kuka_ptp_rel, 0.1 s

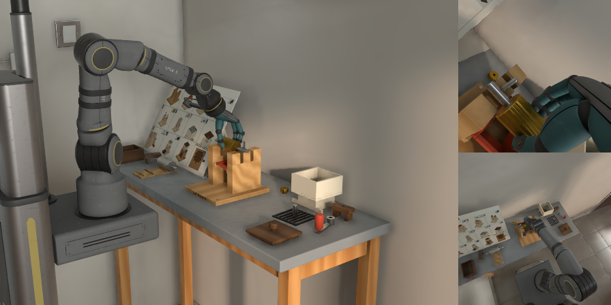R joints -45 -12 -47 125 -16 27 4, 453 -20 148, 0 -4 -100, 100 4 0, 30, tips 13 18 104, 17 60 105, 3 61 105. Torso joints 460. Base. Camera -492 -1412 610, 54 79 -28, 83 -56 -1

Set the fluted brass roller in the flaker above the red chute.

PTP_REL {A1 -0.52, A2 0.93, A3 -0.90, A4 0.60, A5 0.98, A6 -1.43, A7 -0.78}
GRIP(15.0)
